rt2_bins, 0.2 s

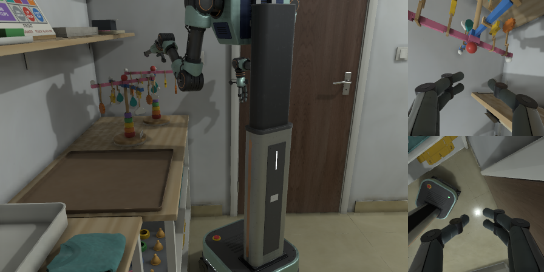R 466 -293 936, -9 -7 -99, 58 -82 0, 24, tips 0 -21 145, 12 20 146, -12 20 146. L 604 245 1245, 94 -4 -35, -1 99 -13, 42, tips 0 30 146, 12 -29 146, -12 -29 146. Base. Camera -1132 931 1390, 82 -48 -33, -51 -86 -2

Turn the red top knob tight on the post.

0 128 128 128 128 128 128 207 128 128 128 128 128 128 128 128 128 96 129 143 129 97 131 169 128 128 128 128 128 128 128 128 128 128 128 128
